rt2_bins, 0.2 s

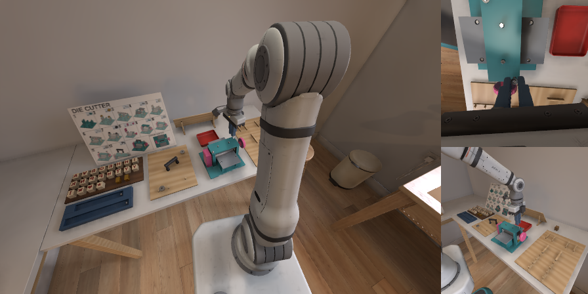R 514 -25 160, 0 1 -100, 94 34 0, 10. Base. Camera 0 135 657, 65 -13 -75, -19 -98 0

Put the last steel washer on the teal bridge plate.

0 128 123 119 128 128 128 237 128 128 128
